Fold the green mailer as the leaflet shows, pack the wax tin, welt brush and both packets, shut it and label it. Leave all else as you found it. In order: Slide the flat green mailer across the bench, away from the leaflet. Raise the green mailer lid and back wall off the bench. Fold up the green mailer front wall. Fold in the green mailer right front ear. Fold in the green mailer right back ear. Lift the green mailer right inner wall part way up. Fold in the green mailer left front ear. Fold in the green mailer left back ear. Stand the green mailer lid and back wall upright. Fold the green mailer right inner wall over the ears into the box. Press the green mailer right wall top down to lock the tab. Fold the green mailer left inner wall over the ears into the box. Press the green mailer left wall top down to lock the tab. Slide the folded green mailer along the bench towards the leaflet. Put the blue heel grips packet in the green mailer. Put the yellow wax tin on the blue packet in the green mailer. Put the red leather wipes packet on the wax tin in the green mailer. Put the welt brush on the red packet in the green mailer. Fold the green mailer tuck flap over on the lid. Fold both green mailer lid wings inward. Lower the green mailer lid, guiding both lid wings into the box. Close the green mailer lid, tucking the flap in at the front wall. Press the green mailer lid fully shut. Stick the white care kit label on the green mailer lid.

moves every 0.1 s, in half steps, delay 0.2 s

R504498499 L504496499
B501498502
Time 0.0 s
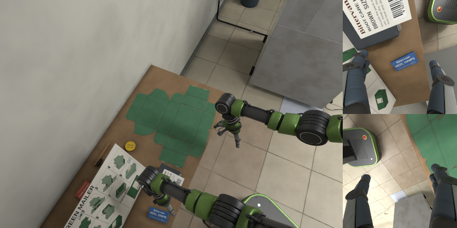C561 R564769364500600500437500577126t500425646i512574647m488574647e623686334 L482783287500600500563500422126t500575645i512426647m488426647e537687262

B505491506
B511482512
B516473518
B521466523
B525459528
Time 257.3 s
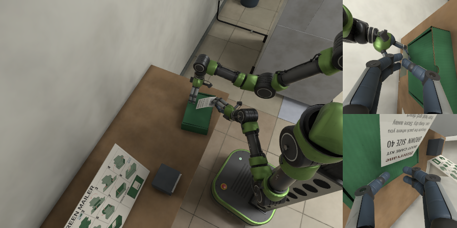C561 R525779427476571434475430433034t500463650i512515646m488514646e613731416 L553767414440525576522596486000t500511643i512498645m488498645e593743289

R533472571t500519498 L478510504503500514500
R525480550t500525497 L468518507504500518500
R514488529t500522497 L466524508504500518500
L470530508505500515500
L476534505504500513500
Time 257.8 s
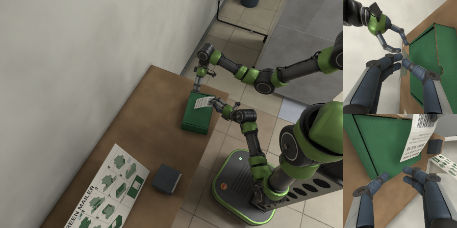C561 R531774441476571434475430433018t500479647i512515646m488514646e614730421 L549769415438519576515598487000t500511643i512498645m488498645e594743290

Rt500502499 L484526504
L494516501
hold
hold
hold
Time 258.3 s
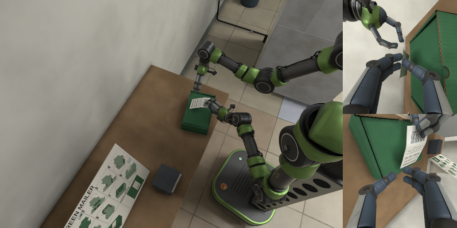C561 R531774441476572434475430433013t500484645i512515646m488514646e614730421 L545774416437514576509599489000t500511643i512498645m488498645e594743291

hold
hold
L501498497
L503496496
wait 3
L499500498506498490500
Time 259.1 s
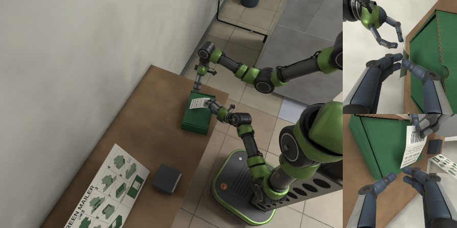C561 R531774441476572434475430433013t500484645i512515646m488514646e614730421 L545773416437514576509599489000t500511643i512498645m488498645e594743290

L496500500511498481500
L494500501515496472500
L495502503516496470500
L498510501511498468500
L502518499504498467500
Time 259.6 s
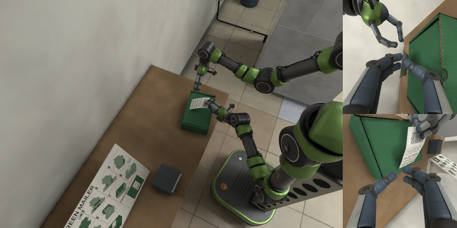C561 R531774441476572434475430433013t500484645i512515646m488514646e614730421 L544774416437517576521598496000t500511643i512498645m488498645e595743290

L506524499496500466500
L508526498495500467500
L508526498492500466500
L505522497491500464500
L502520499491500464500
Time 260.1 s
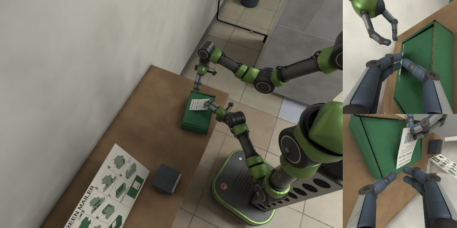C561 R531774441476572434475430433013t500484645i512515646m488514646e614730421 L545779416442531575543590496000t500511643i512498645m488498645e595744292

L499516498490500467500
L498512501492500475500
L500506500
hold
hold
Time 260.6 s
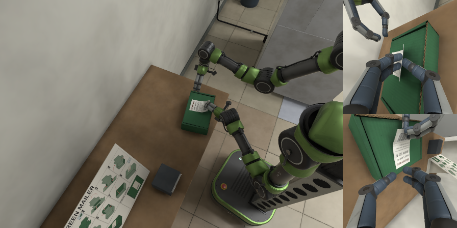C561 R531774441476572434475430433013t500484645i512515646m488514646e614730421 L545782416450546573560580491000t500511643i512498645m488498645e595744297

hold
hold
R496504478
R488508454
R483512435
R482512428
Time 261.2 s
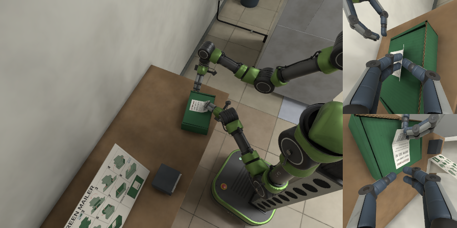C561 R531775440476572434475430433013t500484645i512515646m488514646e614731420 L545782416450547573561579491000t500511643i512498645m488498645e595744297

R483512426
R484514428
R484524436
R488534448
R492538466
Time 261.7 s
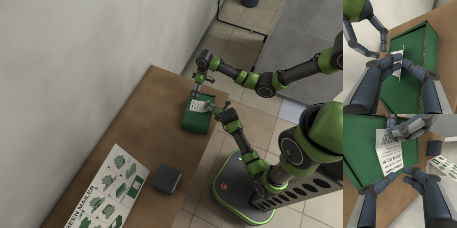C561 R527778425476572435475430433013t500484645i512515646m488514646e614732414 L545782416450547573561579491000t500511643i512498645m488498645e595744297

R497534481
R501530493
R501528497
R502520499
R501512497
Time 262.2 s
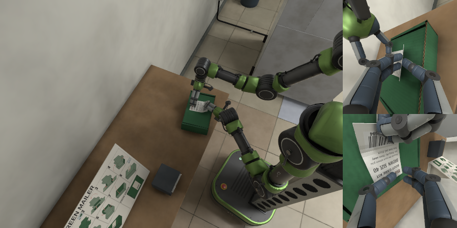C561 R525784421476572434475430433012t500485645i512515646m488514646e614733412 L545782416450547573561579491000t500511643i512498645m488498645e595744297

R501496497t500494503
R504482496t500492503 Lt500495499m500506497
R514476493t500492504
R529478490t500493502
R537486488t500498501 Li500506497
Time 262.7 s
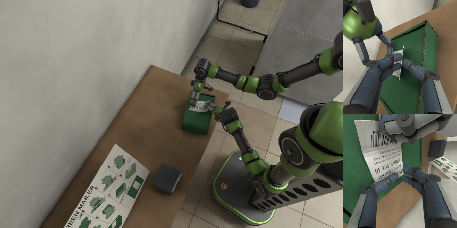C561 R526784421476572435475430433013t500484646i512515646m488514646e615733412 L545782416450547573561579491000t500511644i512498645m488498645e595744297

R539496489t500502499
R530508492
R518514496
R508520498
R502524499
